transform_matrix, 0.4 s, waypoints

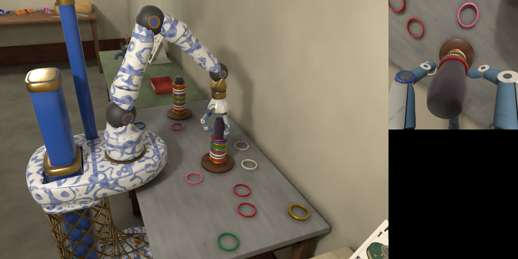R 455 -2 172, 2 -12 -99, -19 97 -12, 64, tips 0 -47 149, 30 20 135, -31 20 135. Base. Camera -9 -990 837, 29 80 -52, 95 -33 2
matrix: -0.982 -0.186 0.017 0.455 -0.187 0.975 -0.123 -0.002 0.006 -0.125 -0.992 0.172; gripper: 0.064; thumb: 0.000 -0.047 0.149; index: 0.030 0.020 0.135; middle: -0.031 0.020 0.135
base: 0.000 0.000 0.000

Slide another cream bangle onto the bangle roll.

matrix: -0.982 -0.186 0.018 0.454 -0.187 0.975 -0.123 -0.002 0.006 -0.125 -0.992 0.233; gripper: 0.091; thumb: 0.000 -0.060 0.147; index: 0.044 0.026 0.147; middle: -0.044 0.025 0.146
